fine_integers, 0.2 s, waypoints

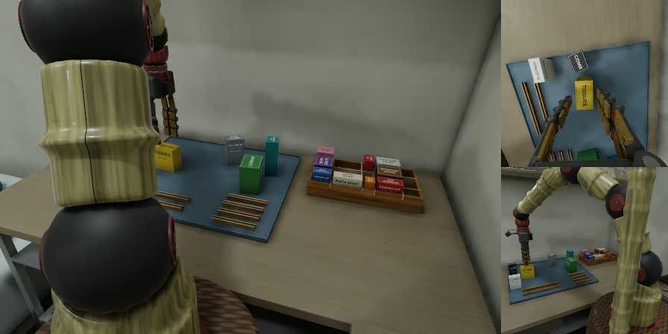R 667 174 123, 0 -1 -100, 95 -32 0, 54. Base. Camera -209 -159 515, 87 7 -49, 9 -100 1
66733,17351,12289,25516,18273,-83,5419,0,0,0

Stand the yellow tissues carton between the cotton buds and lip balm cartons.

66729,17107,12294,25516,18270,-86,5419,7,-2,-2
